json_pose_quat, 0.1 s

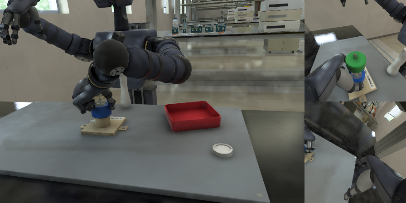R 519 -72 261, 0 0 -100, 100 0 0, 96, tips 15 -12 123, 21 106 124, 4 106 125, -13 107 122, -28 104 102. L 562 200 72, -53 -10 -84, -17 99 -1, 53, tips 16 -11 125, 23 -79 126, 7 -78 126, -10 -40 66, -21 -39 60. Camera 1058 588 301, -86 -38 -35, -39 92 -6
{"right": {"position": [0.519, -0.072, 0.261], "rotation": [0.000, -0.707, -0.707, 0.000], "gripper": 0.096, "thumb": [0.015, -0.012, 0.123], "index": [0.021, 0.106, 0.124], "middle": [0.004, 0.106, 0.125], "ring": [-0.013, 0.107, 0.122], "little": [-0.028, 0.104, 0.102]}, "left": {"position": [0.562, 0.200, 0.072], "rotation": [0.278, 0.081, -0.957, 0.026], "gripper": 0.053, "thumb": [0.016, -0.011, 0.125], "index": [0.023, -0.079, 0.126], "middle": [0.007, -0.078, 0.126], "ring": [-0.010, -0.040, 0.066], "little": [-0.021, -0.039, 0.060]}}

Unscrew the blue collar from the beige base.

{"right": {"position": [0.518, -0.071, 0.261]}, "left": {"position": [0.562, 0.203, 0.072], "rotation": [0.275, 0.114, -0.954, 0.034], "gripper": 0.021, "thumb": [0.017, -0.039, 0.119], "index": [0.022, -0.067, 0.124], "middle": [0.006, -0.066, 0.122], "ring": [-0.010, -0.040, 0.063], "little": [-0.021, -0.039, 0.057]}}
